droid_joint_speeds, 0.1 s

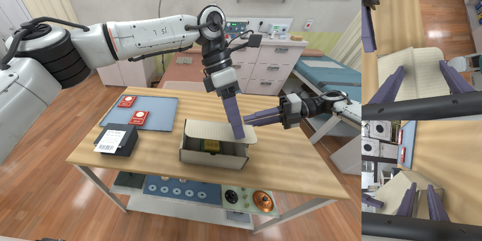R joints 78 37 -87 43 -29 83 -9, 587 -175 895, -5 89 -45, 4 -45 -89, 26. L joints 103 10 -92 71 -53 79 -24, 452 -88 992, -23 -44 -87, -96 -4 28, 84. Torso joints 294. Base. Head 11 43. Camera 152 16 1268, 72 14 -68, 19 -98 0

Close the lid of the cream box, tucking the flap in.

[-0.06, -0.19, -0.04, 0.28, -0.12, -0.44, 0.21, 0.80, 0.00, 0.00, 0.00, 0.00, 0.00, 0.00, 0.00, 0.34, 0.000, 0.000, 0.000, 0.00, 0.00, 0.00]
